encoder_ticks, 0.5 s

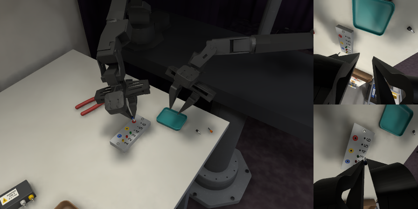R joints 30 35 71 14 68 -12, 496 -161 890, -2 25 -97, -61 76 21, 5. L joints 64 46 54 -27 58 77, 408 -65 904, 52 -18 -83, 1 98 -21, 27. Camera 846 181 1433, -57 -41 -71, -58 82 -1
2393,2448,2858,2210,2819,1909,5,2777,2572,2661,1739,2707,2924,27

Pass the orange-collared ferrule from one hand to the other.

2451,2427,2959,2055,2674,2046,0,2783,2586,2638,1785,2836,3094,27
